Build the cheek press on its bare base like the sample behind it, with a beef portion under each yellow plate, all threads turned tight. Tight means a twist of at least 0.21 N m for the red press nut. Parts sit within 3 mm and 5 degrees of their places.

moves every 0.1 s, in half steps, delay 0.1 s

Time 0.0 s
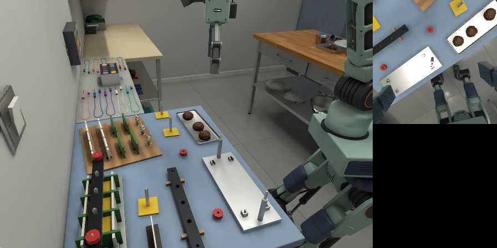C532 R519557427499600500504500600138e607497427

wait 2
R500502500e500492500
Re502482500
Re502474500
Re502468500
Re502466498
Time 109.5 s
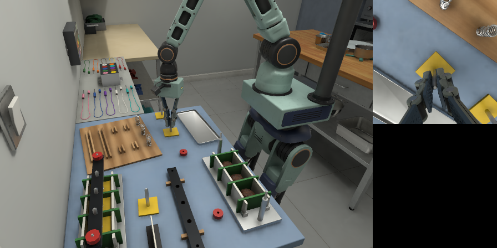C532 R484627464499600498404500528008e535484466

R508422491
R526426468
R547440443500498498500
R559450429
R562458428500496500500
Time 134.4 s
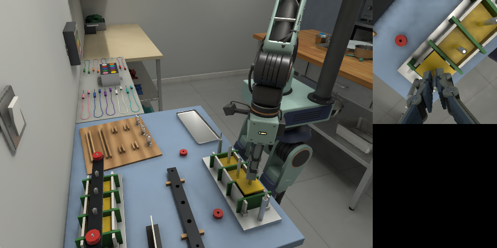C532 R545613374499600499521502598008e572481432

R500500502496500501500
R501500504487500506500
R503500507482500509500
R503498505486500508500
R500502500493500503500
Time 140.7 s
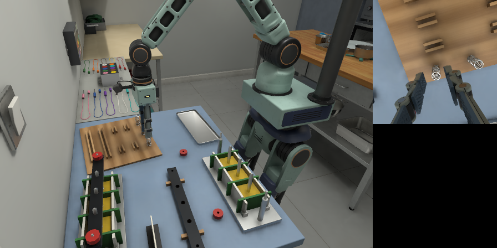C532 R464623439499600499460500592035e527492454

R506530503
R506538503
R502532502
R502522500
R500510500
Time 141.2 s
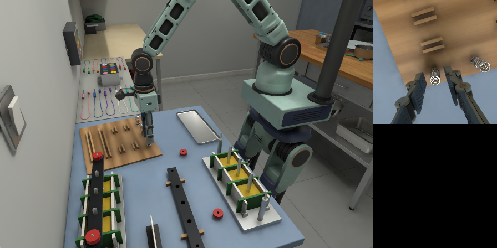C532 R465630440498600499460500592035e524496454

hold
hold
R500500500500500500479
hold
hold
hold
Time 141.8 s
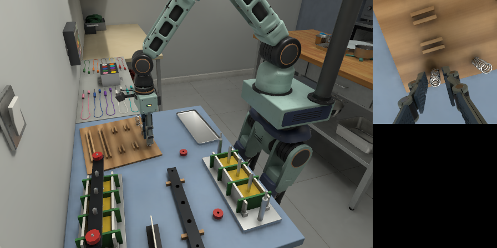C532 R465631440498600499460500592023e523496454

hold
R500500500500500500495
hold
hold
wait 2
R500486500
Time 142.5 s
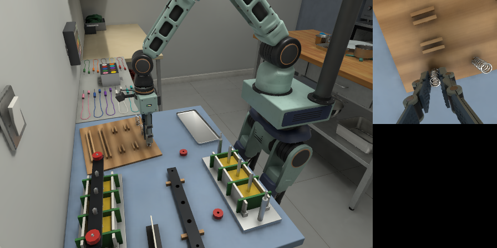C532 R465631440498600499460500592017e523496454

R502470498
R509454495500496500500
R520446489500492500500
R547450474500482500500
R576460461500470500500
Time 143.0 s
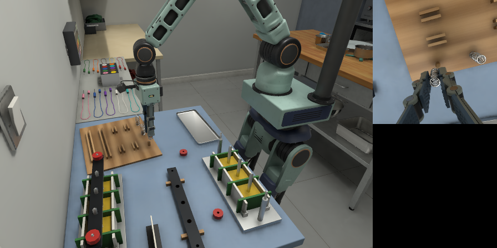C532 R468620438498600499456500590017e529491455

R589468455500466498500
R590468453500466498500
R590468453500464498500
R590468453500464498500
R592470453500464498500
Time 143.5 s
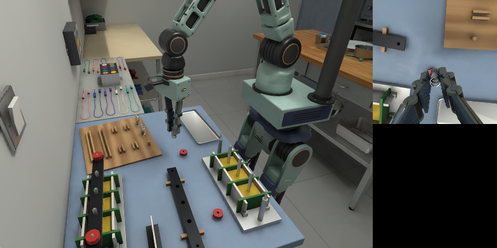C532 R495610424498600498427500568017e550478456

R589470455500466498500
R589470455500466498500
R592468453500464500500
R590470453500466500500
R588470452500466498500
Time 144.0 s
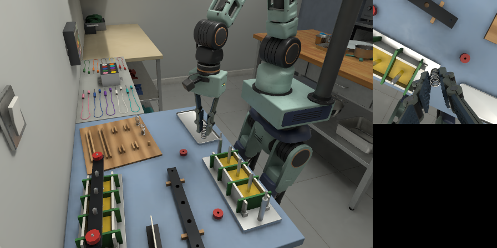C532 R517603413498600499410499543017e563473459

R581474457500468498500
R569484465498472498500
R545506477498482498500
R518526489
R505526495
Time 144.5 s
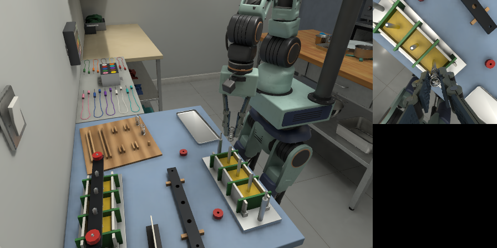C532 R535601404499600498402499521017e570472460

R500514500
R500504502500500500500
hold
hold
hold
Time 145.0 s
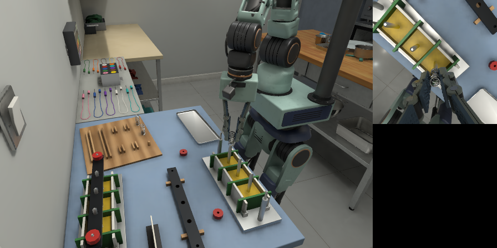C532 R535603404499600498402500521017e569472459

R500514500
R500528502
R500542502
R498548500
R498546498
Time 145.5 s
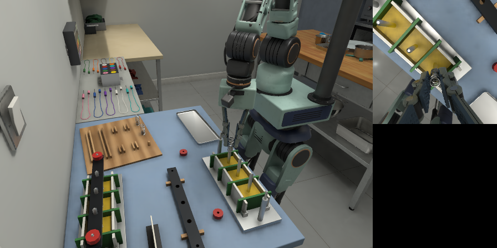C532 R535610404500600498402500521017e566473456

R500542500
R502534500
R502528500
R500522500
R498516500
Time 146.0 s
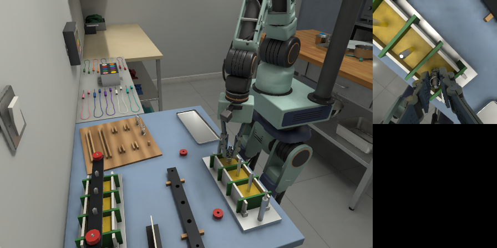C532 R535620404499600498402500521017e559477449

R498510500
hold
hold
R500502500500500500513
hold
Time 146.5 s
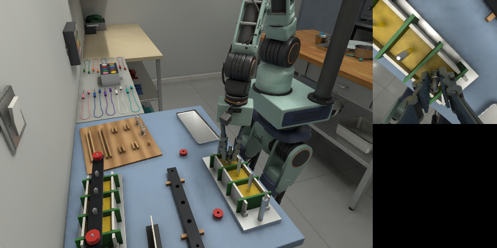C532 R535621404499600498402500521018e558478447

hold
hold
hold
hold
R500478500
R500454500500500500506
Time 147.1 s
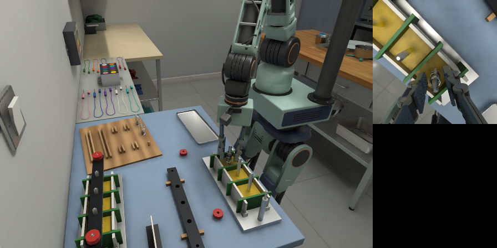C532 R535621404499600498402500521030e558478447

R500428500
R495416505
R465444526500502500500
R430484549500504500500
R410510559500506498500
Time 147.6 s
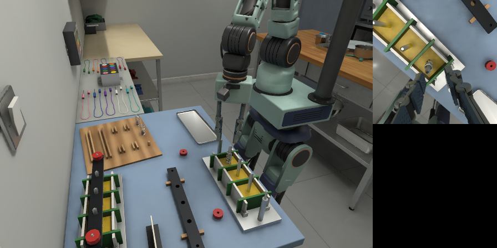C532 R527605409499600498403499522036e566473459

R408516559
R412518562502504500500
R412518562502506502500e458512497
R410518561500506502500e454516498
R410518559500506500500e451518502
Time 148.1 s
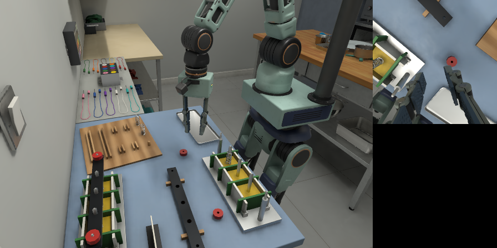C532 R505609424500600498404500527036e556475459

R410518563
R412518560502504502500
R410516561502506502500
R410518561500506502494
R410518561500506502500
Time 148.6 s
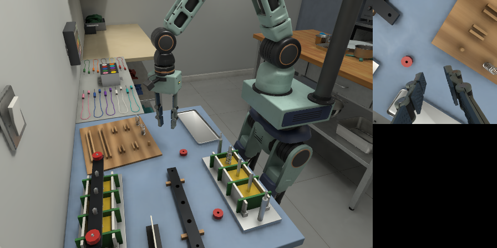C532 R478615443500600498405501532035e538483462

R412518560500506502500
R417516554
R429518548500504500506
R449520534
R468524521502502502500
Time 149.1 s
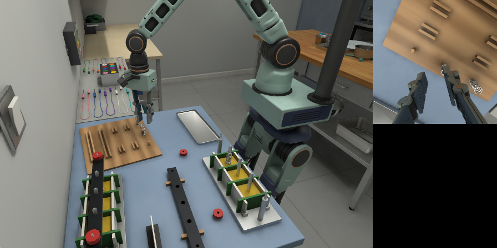C532 R459619456501600498406501535030e526491466

R486520510
R498512502
hold
hold
R500500500
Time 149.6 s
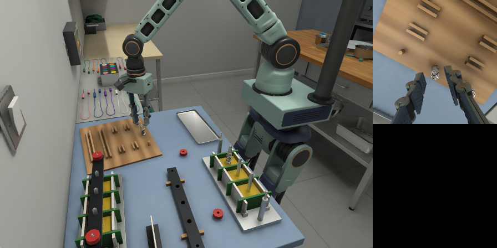C532 R456623457499600498407500536036e522495467

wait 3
R502516502
R504534503
R502540502
R500532500
R500522500
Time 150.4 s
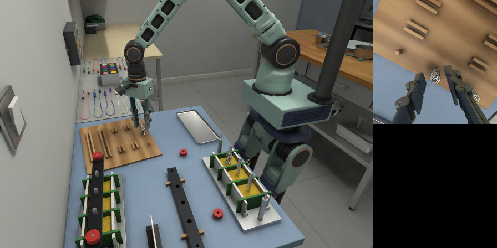C532 R456628458500600498407500536036e519497467

R500512500
hold
hold
R500500500500500500478
hold
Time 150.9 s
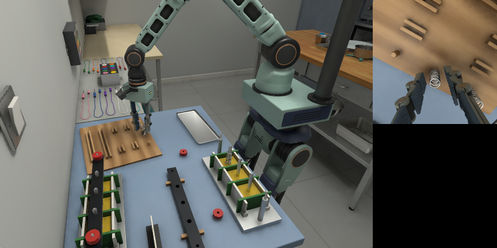C532 R456632458499600498407500536034e518499467

hold
hold
hold
hold
R500484500500500500496
R502468498
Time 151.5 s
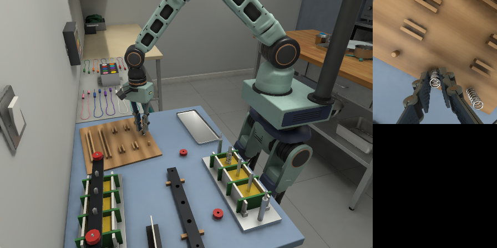C532 R456630458499600498407500536017e518498467

R510452492
R522448481500502500500
R545456461
R571468443
R581474435500502498500
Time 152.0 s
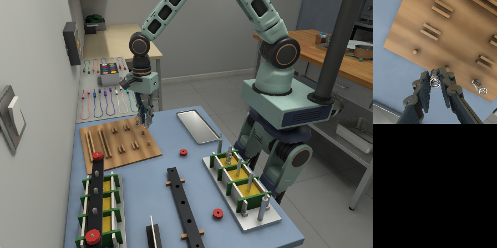C532 R466619450499600498407499537017e529489464

R583474431500504498500
R581476433
R583476431500502498500
R583476431500502498500
R581476433498504498500
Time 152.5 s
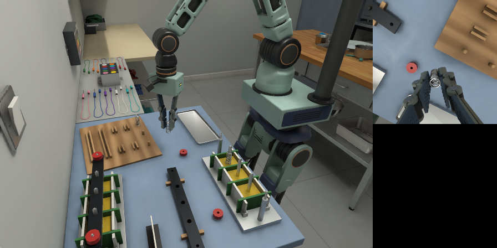C532 R486613433499600499408499539017e543481459

R583476431
R583476431500502500500
R581476431500502500500
R579476433500502498500
R581476433500504498500
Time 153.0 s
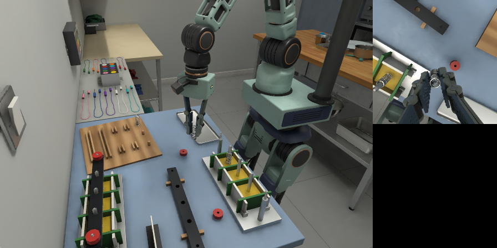C532 R511605413499600499409499542017e560475456

R581476431
R583476431498502498500
R581478433498502498500
R576480436
R567484443500502500500
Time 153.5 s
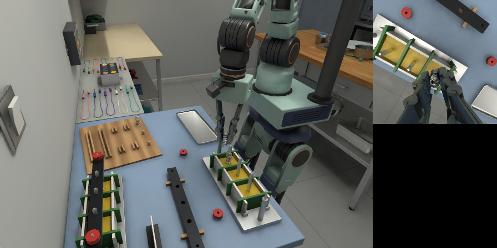C532 R531600396499600499410500544017e567474455

R545504463
R524524480498502498500
R508526491
R500516498
hold
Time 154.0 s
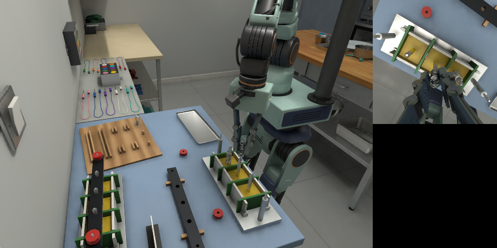C532 R540603389500600498411500545017e567475450

R500502502
hold
hold
R500514500
R500528500
R500542500
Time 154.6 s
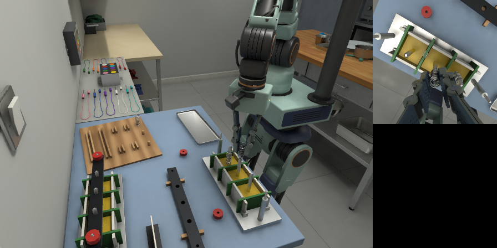C532 R540605389500600498411500545017e566475449

R500546498
R500548500
R500542500
R500536500
R500530500
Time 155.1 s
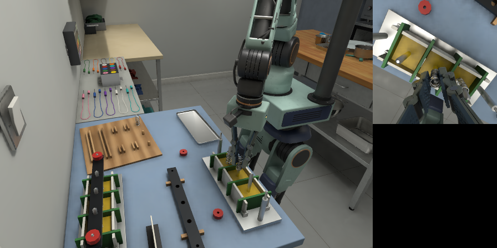C532 R540617389500600498411500545017e561479441

R500522500
R500514500
R500508500
R500504500
R500502500
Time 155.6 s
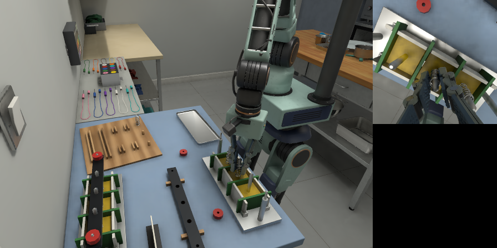C532 R540621389500600498411500545017e559481439

hold
hold
R500500500500500500513
hold
hold
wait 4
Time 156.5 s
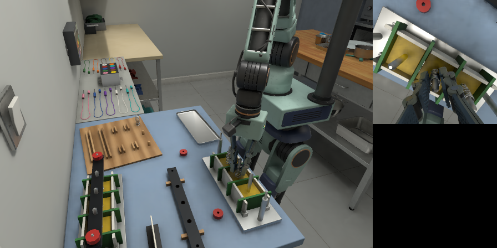C532 R540622389500600498411500545023e559481438

hold
hold
hold
R500480500
R500456500500500500506
R500430500
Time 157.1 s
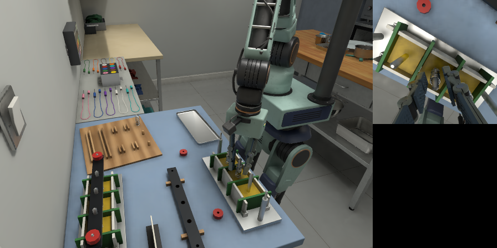C532 R540617389499600498411500545032e561479442

R495420505
R471440527500502500500
R444474555
R427498570502504500500
R424508572502504500500
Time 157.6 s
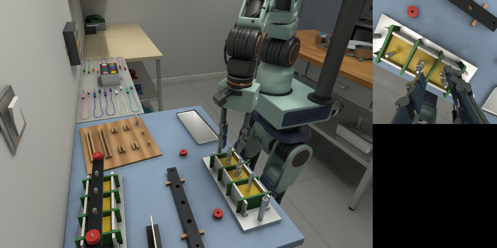C532 R529605399499600498412500547036e565474453

R424510572500504500500
R422512574500504500500
R424514572500504500500
R424514572502504500500
R424514572502504502500
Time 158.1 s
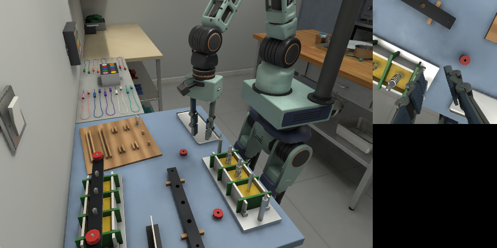C532 R511608416500600498413501549036e559475457

R422514574502504502500
R422516574500504500500e459512505
R422514572500504500500
R424514572502504502500
R426514572502504502500
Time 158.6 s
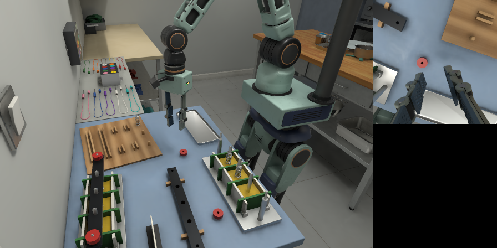C532 R489612436500600498415501553036e548478459

R424514572500504502500
R423514570500504502494
R424514572502504500500
R424514572502504500500
R422516574500504502500
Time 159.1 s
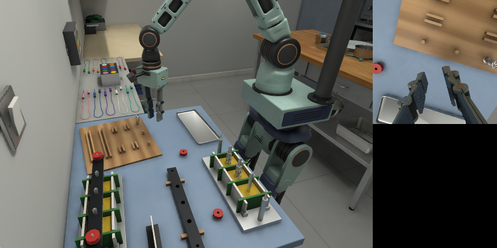C532 R466616458500600498417501556030e531487466

R424516572500504502500
R432514563500504502500
R440514554502504502506
R456520541
R475522524
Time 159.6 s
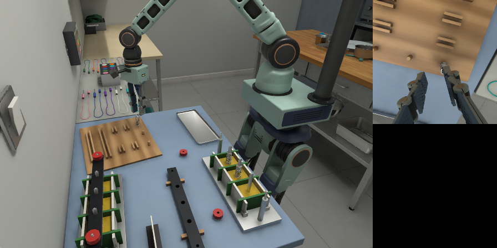C532 R450620474499600498419501559034e521495472

R490518510500502502500
R496510501
hold
hold
hold
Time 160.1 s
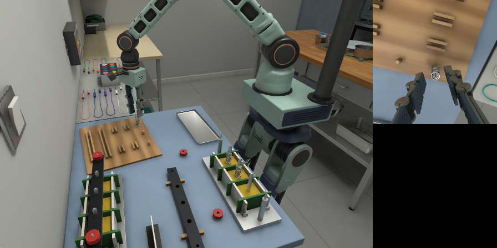C532 R448623476499600498419500559036e517499474

R502516502
R501532504
R502538502
R500532500
R500522500
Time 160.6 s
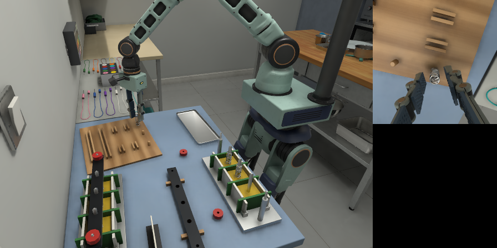C532 R448629476499600498419500559036e515501474

R500512500
hold
hold
R500498500500500500478
hold
hold
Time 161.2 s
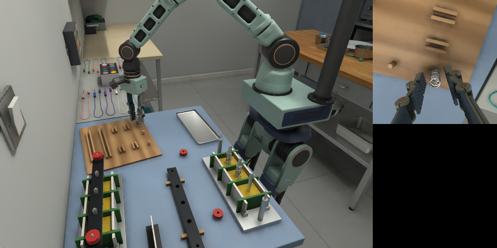C532 R448632476499600498419500559033e514503474

hold
hold
hold
R500500500500500500497
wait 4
R500486500
R500470498
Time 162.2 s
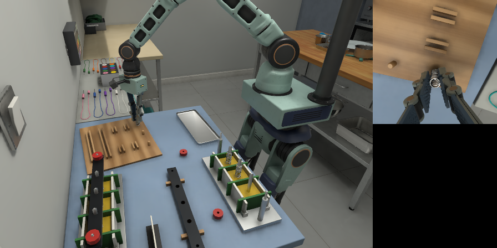C532 R448630476499600498419500559016e514502474

R507454493
R520450481500498498500
R540458456
R562470434500496500500
R572478423
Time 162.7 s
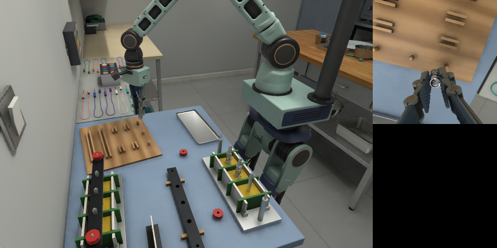C532 R456619468499600498418500558016e524492470

R575480422500496500500
R575482422
R574482424500496498500
R572482423
R572482423500496498500
